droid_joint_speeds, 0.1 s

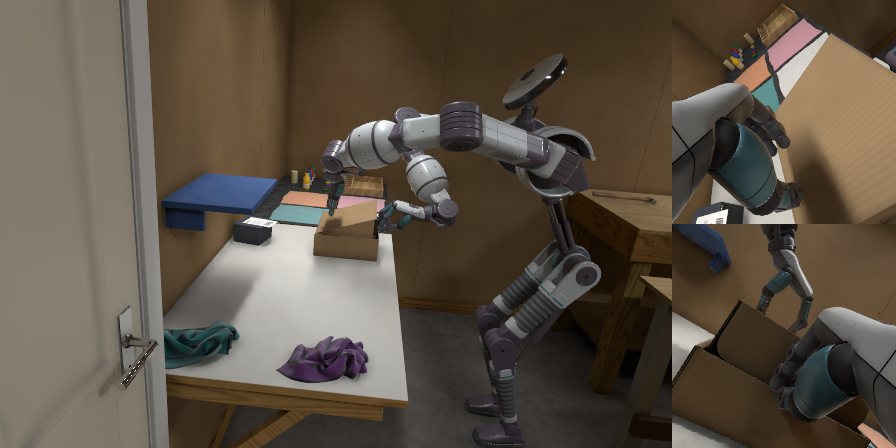R joints 124 3 -133 125 12 -113 138, 616 93 936, 71 -2 -71, 71 -3 71, 0, tips 19 50 151, 31 62 155, 6 63 155. L joints -44 144 53 83 -29 45 102, 810 122 1007, 12 -5 -99, -1 100 -5, 48, tips 21 -23 153, 30 -92 155, 6 -92 155. Torso joints 452. Base. Camera 715 1820 1509, 4 -95 -32, -100 -7 7

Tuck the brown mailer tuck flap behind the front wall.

[0.00, 0.00, 0.00, -0.01, 0.00, 0.01, 0.00, 1.00, 0.000, 0.000, 0.000, 0.000, 0.000, 0.000, 0.000, 0.000, 0.000, 0.17, -0.13, -0.13, 0.37, -0.05, -0.17, 0.10, 0.60, 0.000, 0.000, 0.000, 0.000, 0.000, 0.000, 0.000, 0.000, 0.000, 0.000, 0.000, 0.000, 0.00]
